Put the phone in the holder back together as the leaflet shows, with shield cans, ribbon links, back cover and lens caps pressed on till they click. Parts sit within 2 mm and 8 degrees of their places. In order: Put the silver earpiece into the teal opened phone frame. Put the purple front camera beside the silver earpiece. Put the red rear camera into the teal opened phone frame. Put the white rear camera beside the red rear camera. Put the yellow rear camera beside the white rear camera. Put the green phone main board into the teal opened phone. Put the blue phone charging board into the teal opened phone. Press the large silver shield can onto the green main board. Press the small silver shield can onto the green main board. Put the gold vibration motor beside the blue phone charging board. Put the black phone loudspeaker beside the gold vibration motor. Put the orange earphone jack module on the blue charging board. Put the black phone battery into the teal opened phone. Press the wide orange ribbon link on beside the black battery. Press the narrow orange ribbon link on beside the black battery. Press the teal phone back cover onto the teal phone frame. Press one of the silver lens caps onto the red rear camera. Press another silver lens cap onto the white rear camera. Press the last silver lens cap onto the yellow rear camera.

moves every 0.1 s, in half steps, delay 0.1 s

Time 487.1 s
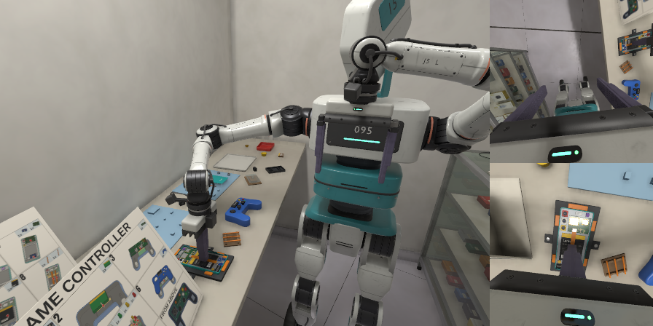C522 R466647411500600500533500594000e466572486 L560567390500600500409500542128e632512375

hold
hold
R499504502
R501486503
R500454513
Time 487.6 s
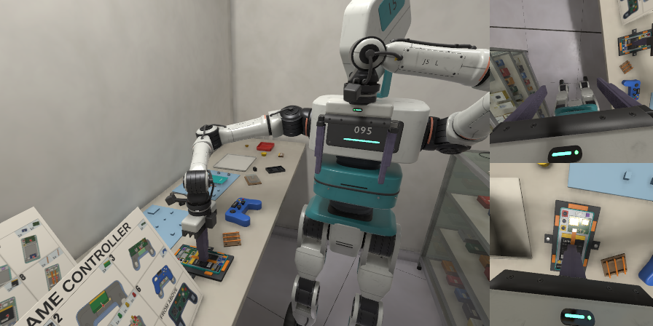C522 R466647411500600501533499594000e466572486 L559567390500600500409500542128e632513375

R496430530500500500512
R493442563
R491470594500502500500
R488488608
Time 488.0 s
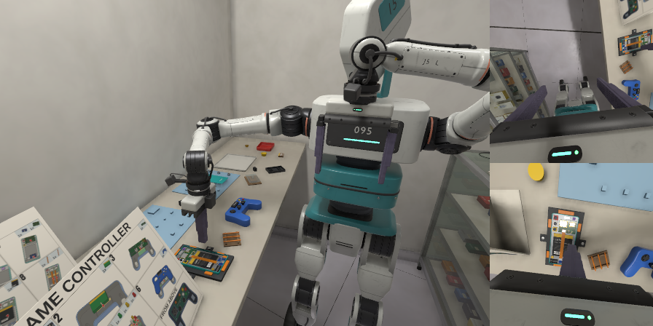C522 R465635421500600500533500594000e466567494 L559567390500600500409500542128e632513375

R489496611
R489500611501502498500
R489502611
R488502613
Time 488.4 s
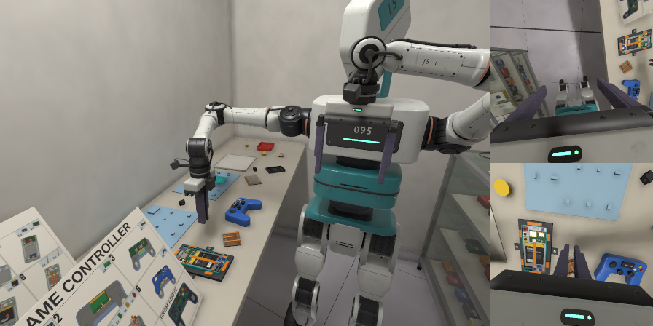C522 R462634446500600500535500594012e471556517 L559567390500600500409500542128e632513375

R488500613501502498500e557450582
R489498611
R489500611
R490502614
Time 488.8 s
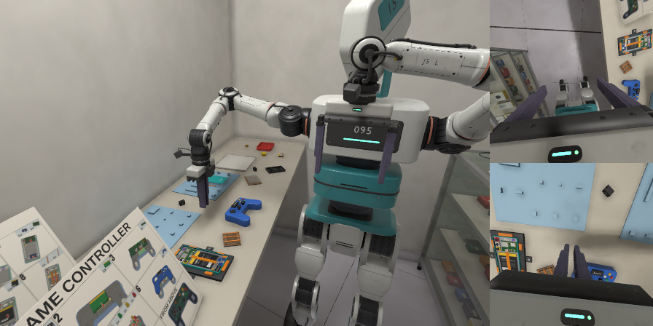C522 R460634471500600500536500593012e484544536 L559567390500600500409500542128e632512375

R489500611500502500500e569468550
R489500611e569476546
R488500613502502501500e564478537
R488500613e560488532
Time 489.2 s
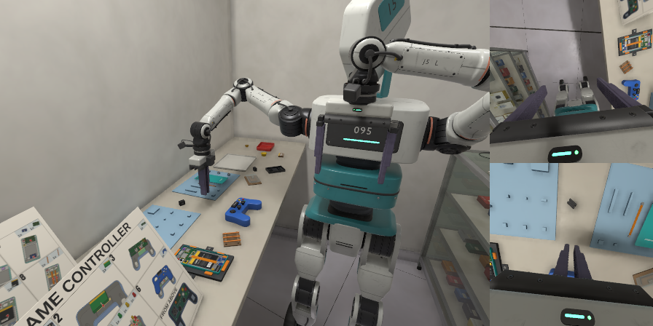C522 R457634497500600499537501593012e500536548 L559567390500600500409500542128e632513375

R489500611501502498500
R488500613
R486500612502502501500
R488504608
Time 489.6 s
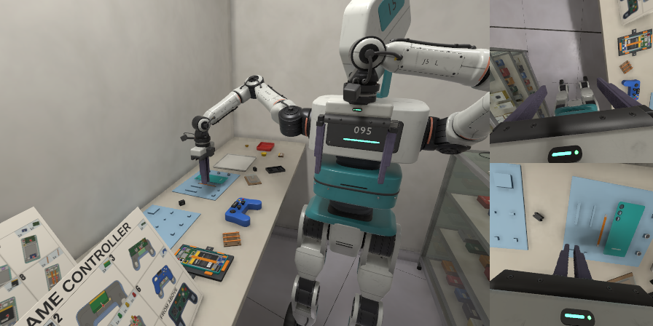C522 R454634522500600499538501593012e512534555 L559567390500600500409500542128e632513375

R490510600e527512513
R493526577e513522511
R494538553e499524506
R495536527
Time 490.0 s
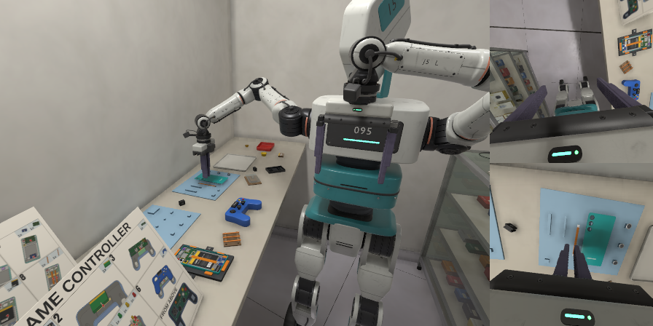C522 R453638541500600499538501592012e518537558 L559567390500600500409500542128e632513375

R498526508
R500512500502502501500
hold
hold
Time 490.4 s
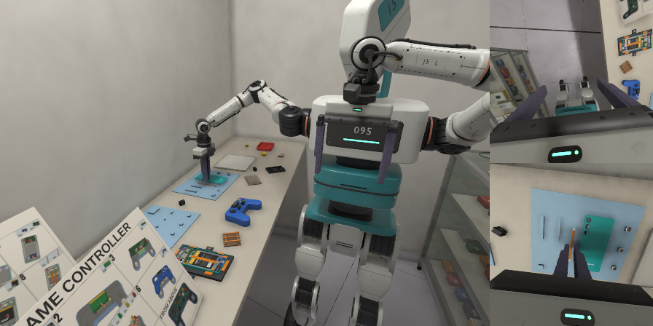C522 R452643543500600500539500592012e517540558 L559567390500600500409500542128e632513375

hold
R500508500
R500518500
R500526500
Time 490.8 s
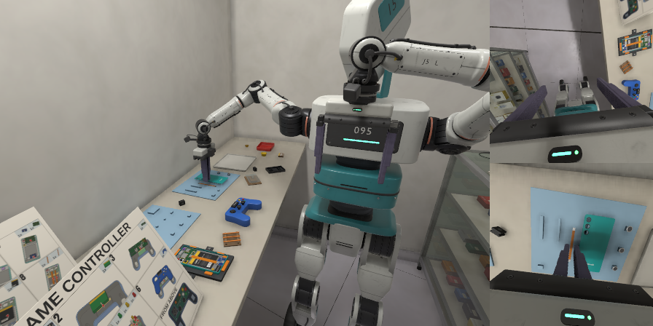C522 R452644544500600500539500592012e517540558 L559567390500600500409500542128e632513375

R500530500
R500524500500498500500
R500516500
R502508501
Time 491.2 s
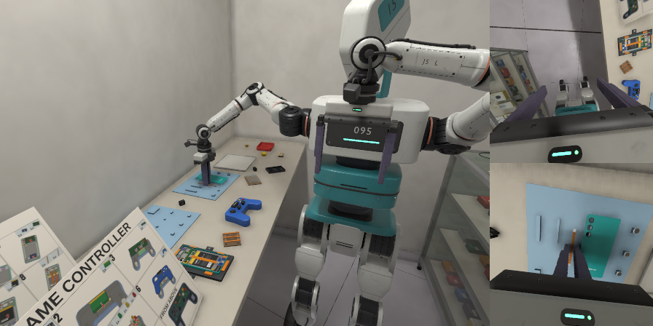C522 R452650543500600500538500592012e515542558 L559567390500600500409500542128e632513375

hold
R500502500500500500495
hold
hold
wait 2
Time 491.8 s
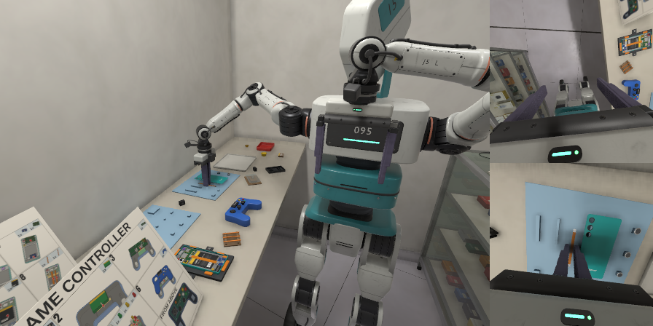C522 R452650543500600500538500592006e514543558 L559567390500600500409500542128e632513375

hold
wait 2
R500490500
R500474500
R501448494e519480503
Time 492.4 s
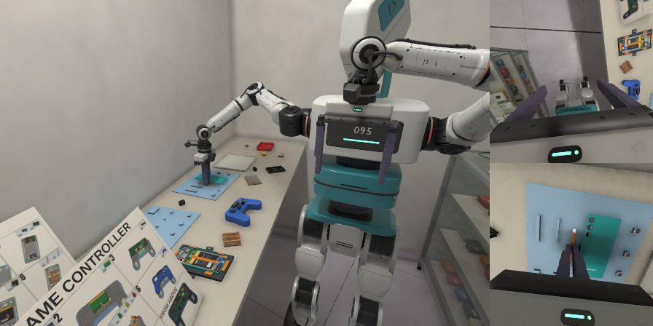C522 R452649543500600500538500592006e515542558 L559567390500600500409500542128e632513375

R501430480e518474500
R504440453e507470495
R505458424e489478490
R505480404
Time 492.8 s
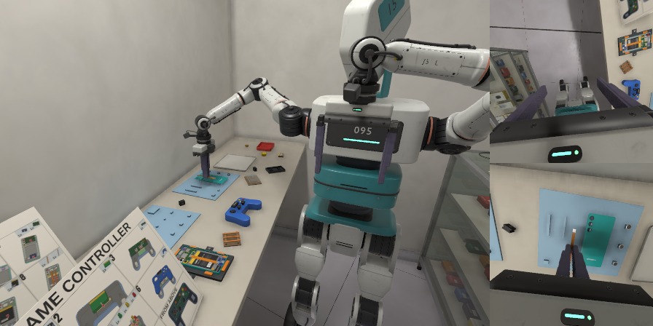C522 R453636538499600500538500592006e518536558 L559567390500600500409500542128e632513375

R505494395498498499500
R506500394
R506500394
R506500394500498500500e447512476
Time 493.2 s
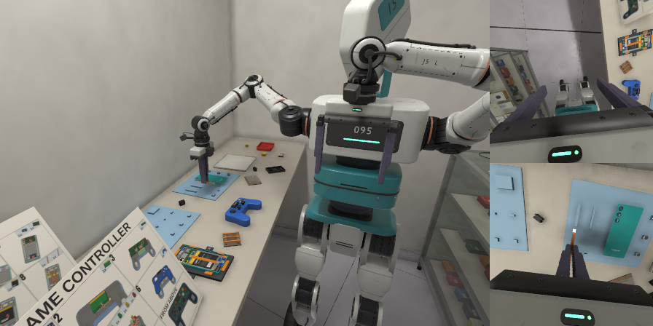C522 R454634516500600500537500593006e510534554 L559567390500600500409500542128e632512375

R506500394
R506500394498498499500
R506502394
R506502394
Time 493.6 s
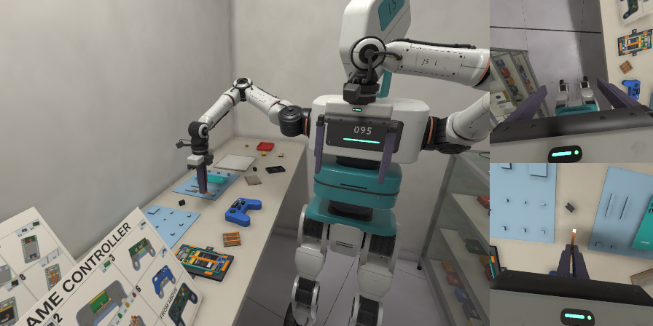C522 R456634492500600501536499593006e497536547 L559567390500600500409500542128e632512375

R506500394500498500500
R506500394
R506500394
R508500394497498501500
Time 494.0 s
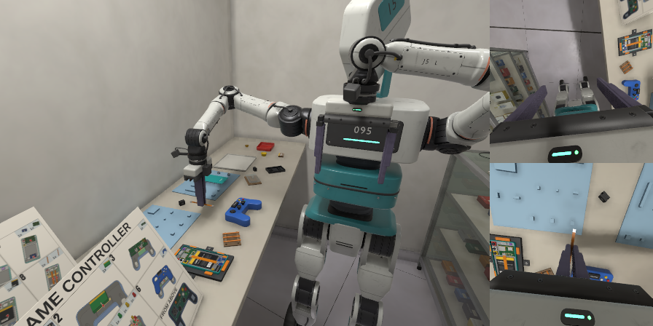C522 R457634468500600501535499594006e482544534 L559567390500600500409500542128e632512375

R505500395
R505500395
R506500394500498500500
R507500396
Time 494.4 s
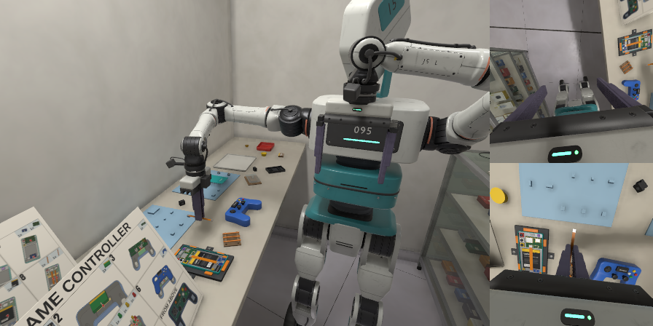C522 R459634444500600500535500594006e471556518 L559567390500600500409500542128e632512375

R505502404499498502500e479538413
R505506420
R503512436
R503516463
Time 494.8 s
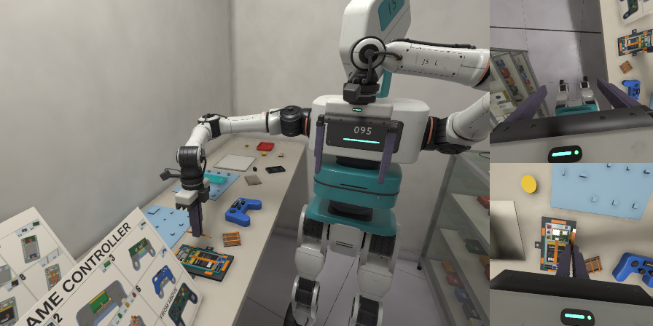C522 R460634423500600501533499594006e466565498 L559567390500600500409500542128e632513375

R501516485
R500510496
hold
hold
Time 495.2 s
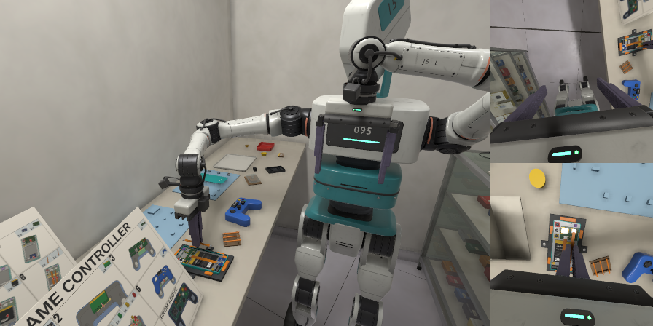C522 R461637418500600501533500594006e466568493 L559567390500600500409500542128e632513375

hold
R508504497
R520510492
R528516489
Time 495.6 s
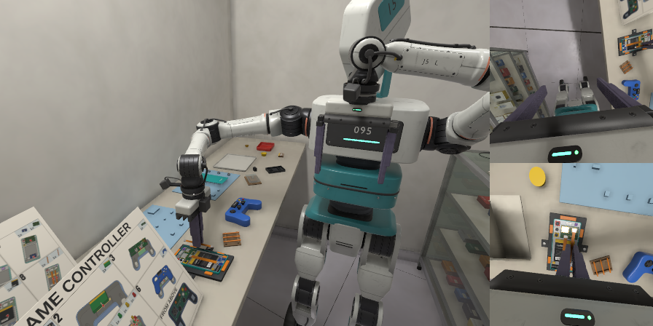C522 R462638418500600500533500594006e466568493 L559567390500600500409500542128e632513375

R532522489
R524526492
R511526496
R503524499
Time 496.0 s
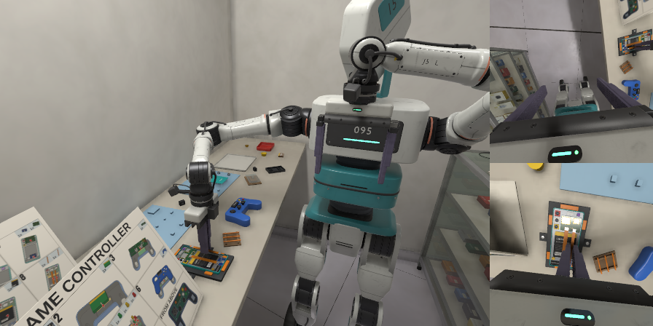C522 R467643416500600500533500594006e466570491 L559567390500600500409500542128e632513375

R502518501
R500510500
hold
hold
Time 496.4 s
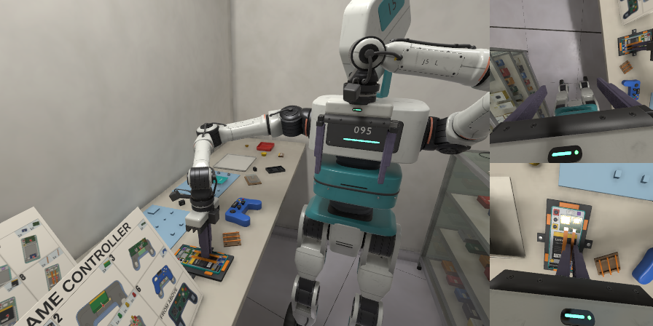C522 R468646416500600500533500594006e466571490 L559567390500600500409500542128e632513375

hold
R500500500500500500504
hold
R500498500
R500492500
R500492500500500500490
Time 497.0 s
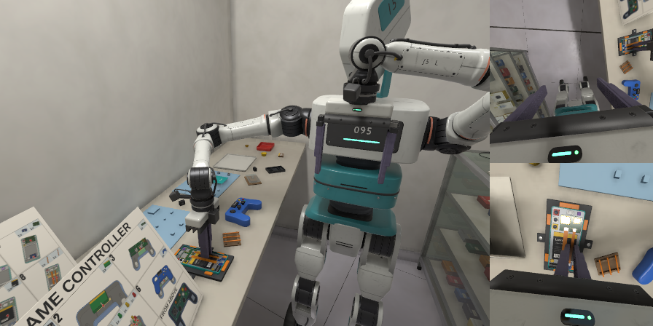C522 R468646416500600500533500594010e466571490 L559567390500600500409500542128e632513375

R500496500
hold
hold
hold
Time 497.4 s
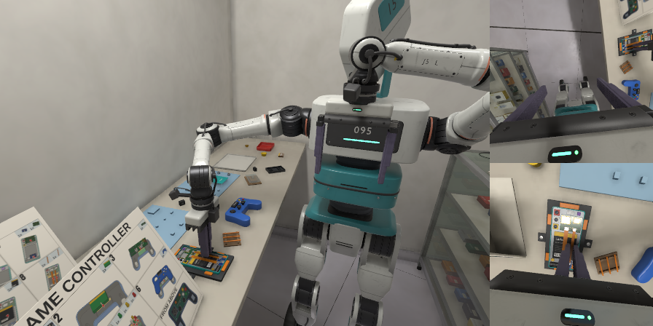C522 R468645416500600500533500594000e466571490 L559567390500600500409500542128e632513375

hold
R500504500
R500512500
R500516500
R500516500
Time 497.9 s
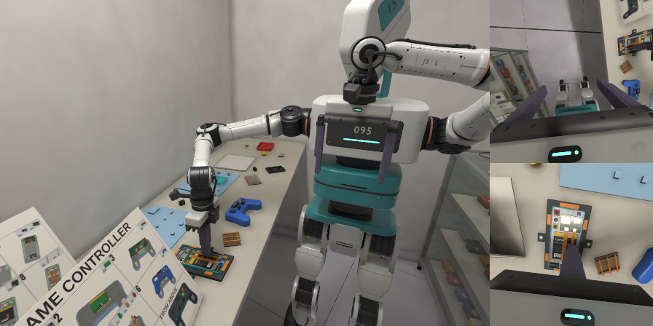C522 R468646416500600500533500594000e466571490 L559567390500600500409500542128e632513375

R500518500
hold
hold
R499504502
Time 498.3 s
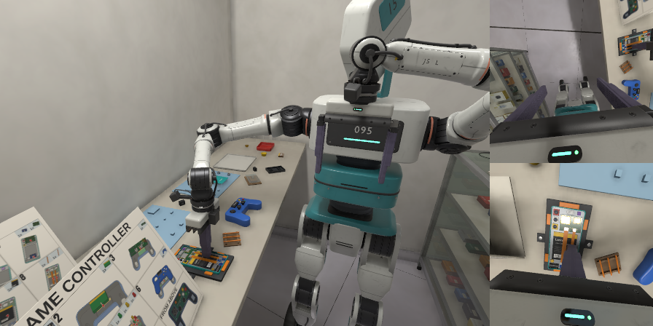C522 R468647416500600500533500594000e466571490 L560567390500600500409500542128e632512375

R498488504
R496456512
R496430525498500499540
R493442559500500500540
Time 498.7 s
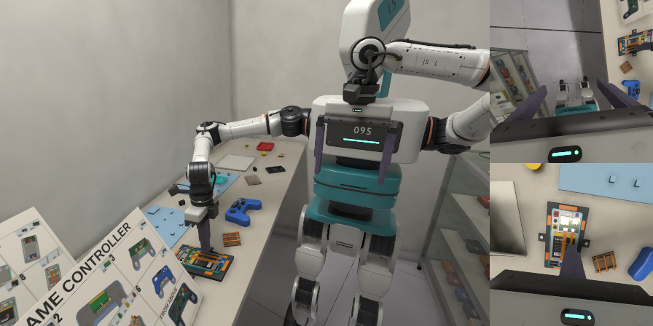C522 R467640417500600500533500594000e466570491 L559567390500600500409500542128e632513375

R486466587500500500540
R482486603501502498540
R482496607501502498540
R482500607500502500540
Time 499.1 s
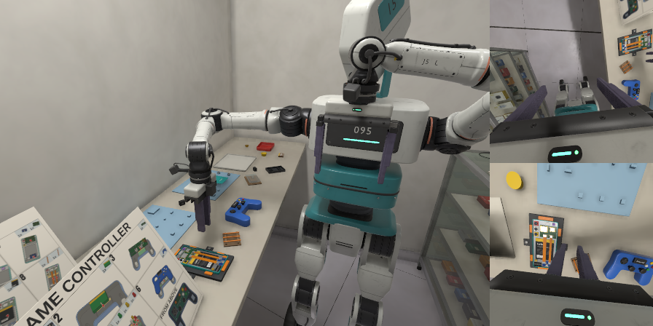C522 R464634437500600500534500594038e468561509 L559567390500600500409500542128e632513375

R482502607500502500540
R482502607501502498521e550448579
R481500609e555454573
R482498607
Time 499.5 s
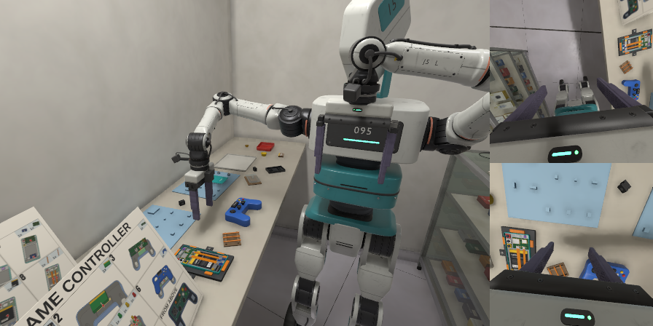C522 R460634461500600499535501594088e478548529 L559567390500600500409500542128e632513375

R482500607
R483500610502502501500
R481500609
R482500607e558482540
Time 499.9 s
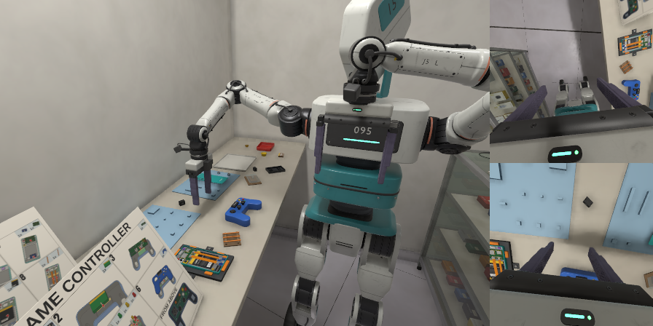C522 R456634485500600499536501593088e492538543 L559567390500600500409500542128e632513375

R482500607501502498500
R482500607
R482500607502502501500
R481500609502502501500
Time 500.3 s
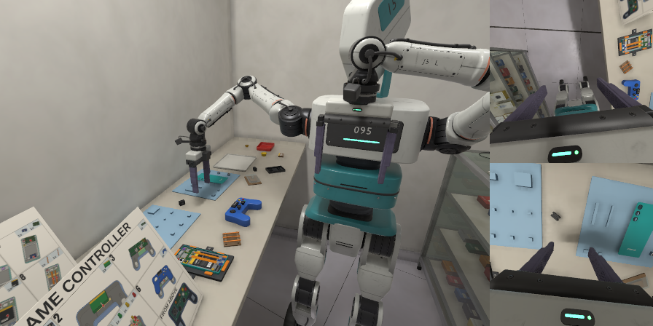C522 R451634510500600499537501593088e504534551 L559567390500600500409500542128e632513375

R481500609e533506519
R483500606502502501500e527514518
R484500599
R486500585
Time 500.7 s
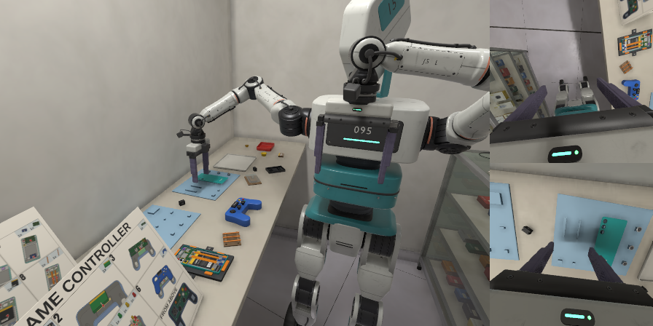C522 R447634533500600499538501592088e512535555 L559567390500600500409500542128e632512375

R488500568503502499500
R491500545
R495500527
R498500513
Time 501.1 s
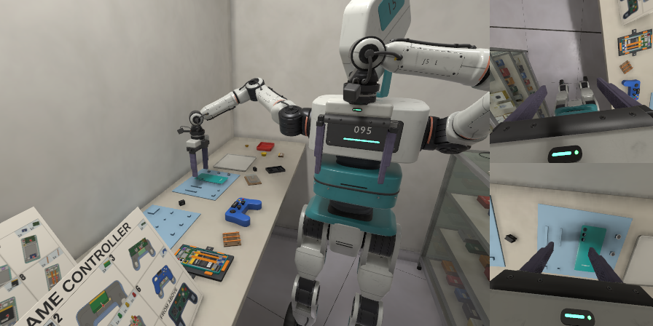C522 R445634547500600500539500592088e514537556 L559567390500600500409500542128e632512375

R498500504500500500500
hold
R500500500
hold
B491500500
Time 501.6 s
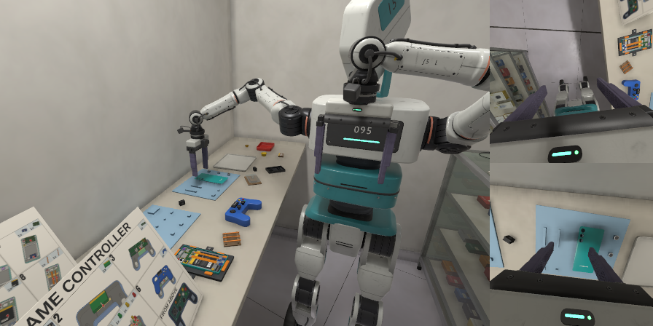C522 R445634547500600500539500592088e513538556 L559567390500600500409500542128e632512375

B477500500
B466500500
B466500500
B478500500
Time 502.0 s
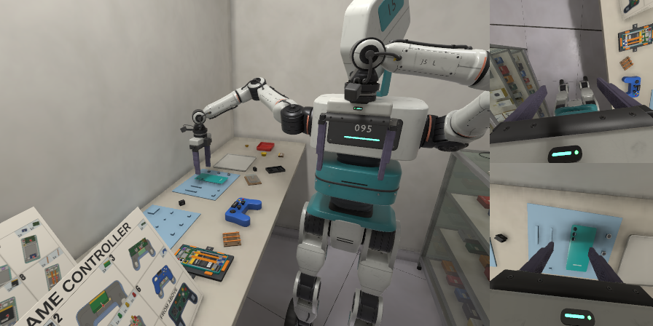C522 R448634555500600500539500592088e517537564 L563567398500600500409500542128e635512383

hold
hold
hold
hold
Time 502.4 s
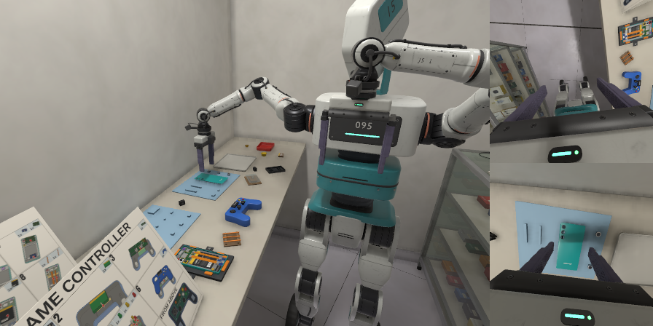C522 R451634560500600500539500592088e520538570 L565567403500600500409500542128e638512388

hold
hold
hold
R506510496
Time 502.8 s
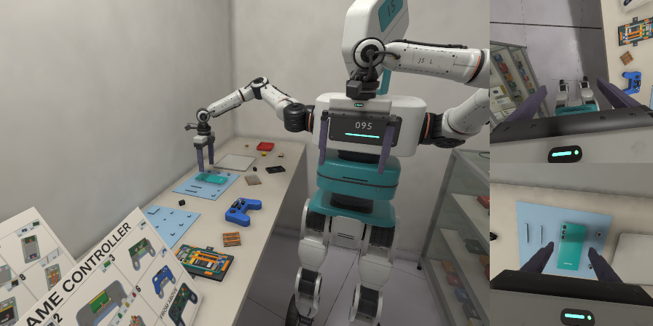C522 R451634560500600500539500592088e519537569 L565567403500600500409500542128e638512388

R514522494
R520534492
R523544489
R518544491
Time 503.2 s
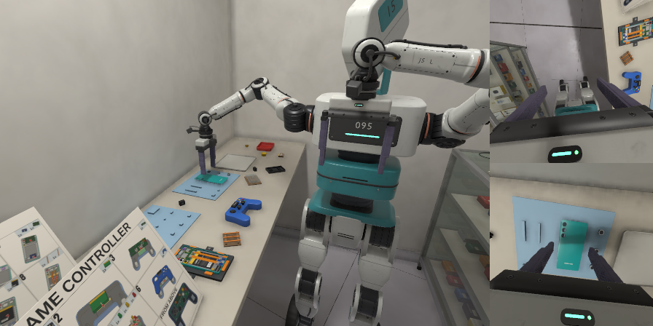C522 R454638559500600500539500592088e520538570 L565567403500600500409500542128e638512388

R509538496
R504530497
R500520500
R500510500
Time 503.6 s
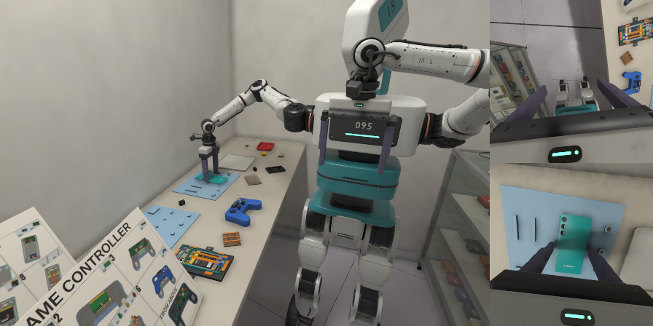C522 R456647558500600500539500592088e519540570 L565567403500600500409500542128e638512388

hold
hold
R500500500500500500485
hold
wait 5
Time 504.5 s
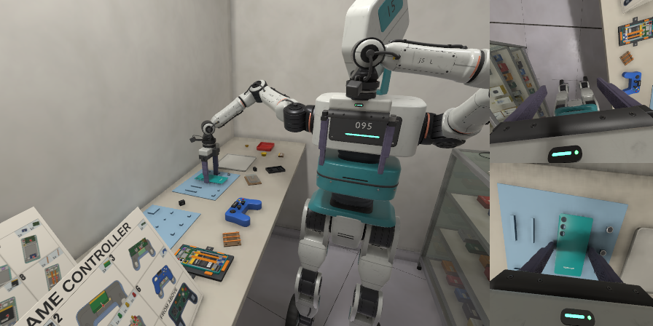C522 R456648558500600500539500592088e519541570 L565567403500600500409500542128e638512388

hold
hold
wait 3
R500486500
R501470498
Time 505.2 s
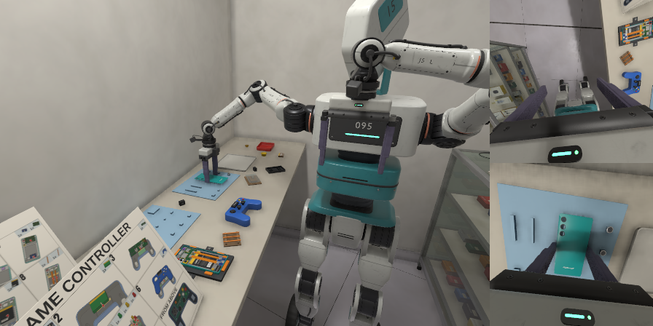C522 R456648558500600500539500592075e519541570 L565567403500600500409500542128e638512388

R502448487e517480502
R503436472
R505448442500498500500
R506470411
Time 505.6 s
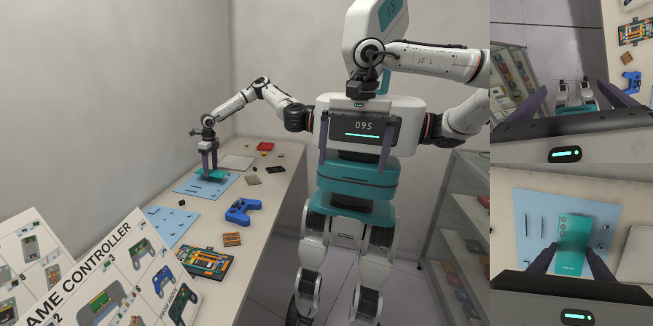C522 R457638555500600500539500592075e522536570 L565567403500600500409500542128e638512388

R508488394500498500500
R509498393e466496483
R509500393e458504481
R507500392498498499500e453508478
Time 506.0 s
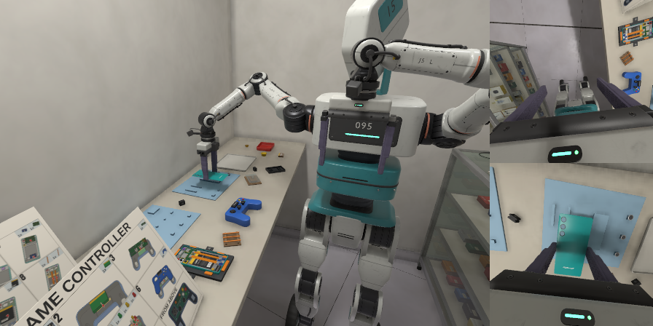C522 R458634533500600501538499593075e517532566 L565567403500600500409500542128e638512388

R509500393
R510500391
R508500390500498500500
R507502392
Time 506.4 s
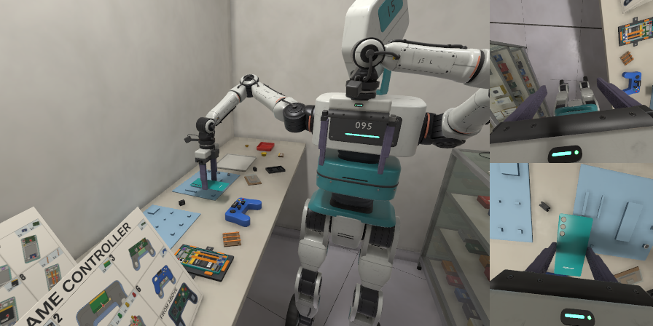C522 R460634509500600501537499593075e505534560 L565567403500600500409500542128e638512388

R509502393498498499500
R509500393497498501500e441544453
R509500393e442550446
R508498390500498500500
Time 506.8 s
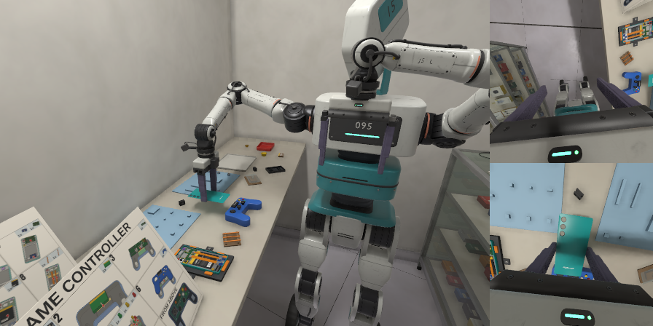C522 R463634485500600501536499593075e490541549 L565567403500600500409500542128e638512388

R508500390500498500500
R509500393
R509500393497498501500
R507500392
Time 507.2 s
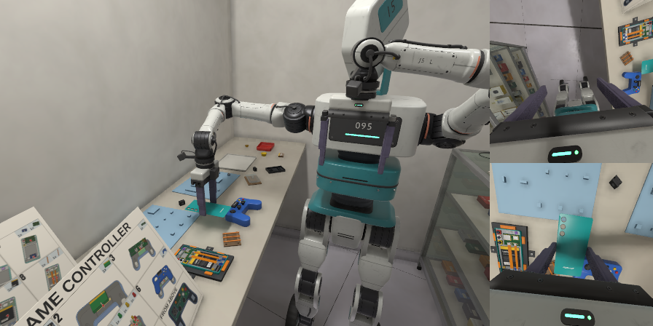C522 R465634460500600501535499594075e478554533 L565567403500600500409500542128e638512388

R508500394
R508500399500498500500e482540406
R507500414
R505500433499498502500
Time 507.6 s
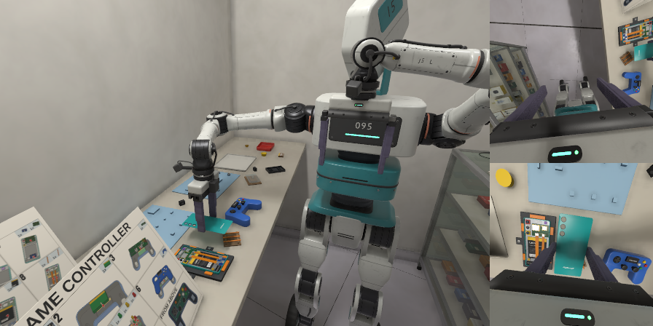C522 R467634437501600501534499594075e472566511 L565567403500600500409500542128e638512388

R504500457
R502498474
R502500487
hold
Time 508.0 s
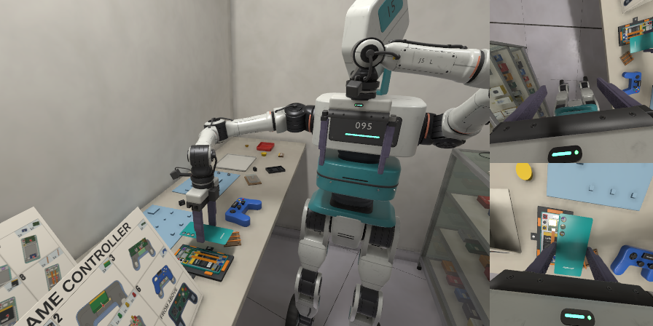C522 R468634426500600501533499594075e472569500 L565567403500600500409500542128e638512388

hold
hold
R497504492
R492510480
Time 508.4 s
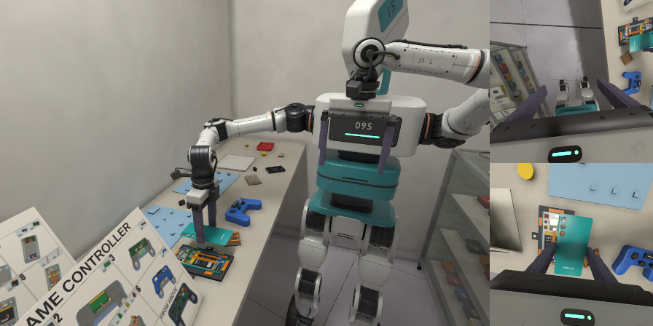C522 R467634425500600500533500594075e472569500 L565567403500600500409500542128e638512388

R488518462
R482526451
R485528454
R487526464
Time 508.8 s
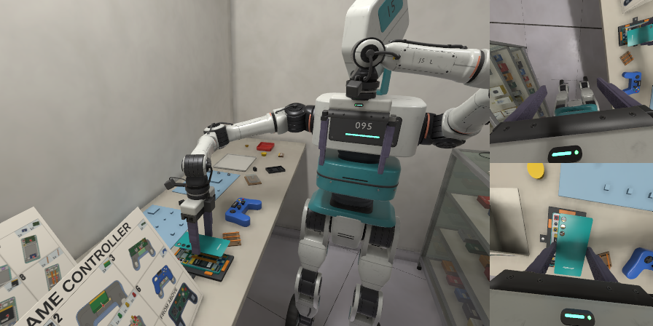C522 R465639417500600501533499594075e473572492 L565567403500600500409500542128e638512388

R491526478
R496526489
R499524497
R500518500
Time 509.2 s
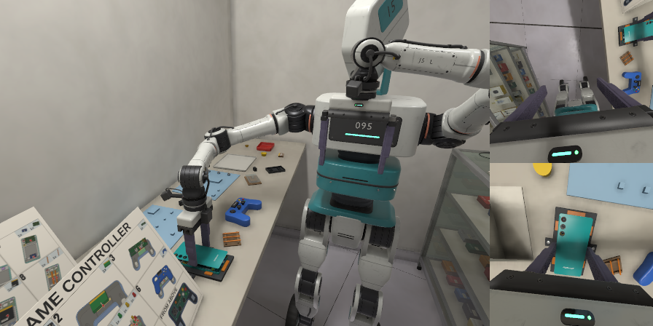C522 R463644412500600500533499594075e474575486 L565567403500600500409500542128e638512388

R500510500
hold
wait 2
R500500500500500500504
hold
